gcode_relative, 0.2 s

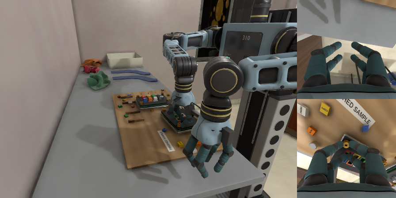R 408 93 55, -5 -4 -100, 58 -81 0, 10, tips 18 -14 130, 19 13 130, -19 6 130, -19 -6 130. L 472 355 92, 0 0 -100, -99 -16 0, 22, tips 19 19 131, 19 -19 131, -19 -19 131, -19 19 131. Base. Camera 693 629 403, -25 -89 -39, -96 27 0

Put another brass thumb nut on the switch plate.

T1 G91 G1 X-1.5 Y6.4 Z0.3 A0.0 B0.0 C-23.3 S0.0
T2 G91 G1 X0.0 Y0.0 Z0.0 A0.0 B0.0 C0.0 S21.5
